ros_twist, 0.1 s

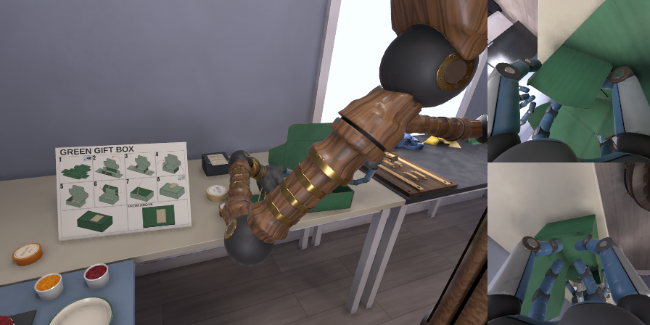R 508 -66 132, 39 15 -91, -36 93 0, 40, tips 0 -30 179, 29 0 179, 0 30 179, -30 0 179. L 561 130 51, -6 -81 -58, 4 58 -82, 55, tips 0 45 176, 81 -1 181, 0 -30 179, -104 3 179. Base. Camera -239 662 632, 84 -32 -44, -34 -94 4

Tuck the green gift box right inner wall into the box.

right_twist: {linear: {x: 0.022, y: 0.042, z: 0.005}, angular: {x: -0.08, y: 0.27, z: 0.23}}
right_gripper: {position: 0.040}
right_thumb: {thumb_x: 0.000, thumb_y: 0.000, thumb_z: 0.000}
right_index: {index_x: 0.000, index_y: 0.000, index_z: 0.000}
right_middle: {middle_x: 0.000, middle_y: 0.000, middle_z: 0.000}
right_ring: {ring_x: 0.000, ring_y: 0.000, ring_z: 0.000}
left_twist: {linear: {x: 0.000, y: 0.000, z: 0.000}, angular: {x: 0.00, y: 0.00, z: 0.00}}
left_gripper: {position: 0.066}
left_thumb: {thumb_x: 0.000, thumb_y: 0.000, thumb_z: 0.000}
left_index: {index_x: 0.000, index_y: 0.000, index_z: 0.000}
left_middle: {middle_x: 0.000, middle_y: 0.000, middle_z: 0.000}
left_ring: {ring_x: 0.000, ring_y: 0.000, ring_z: 0.000}
cmd_vel: {linear: {x: 0.000, y: 0.000}, angular: {z: 0.00}}
